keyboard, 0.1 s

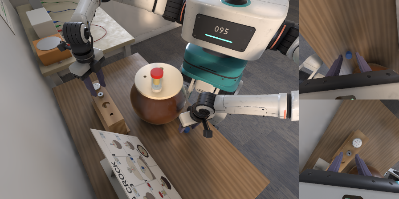R -229 528 461, 0 100 0, 46 0 89, 50. L 164 686 352, -6 98 16, -95 0 -32, 53. Base. Camera 1441, -1 80 60, 100 1 0

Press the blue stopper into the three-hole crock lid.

L> d1 f1 x40
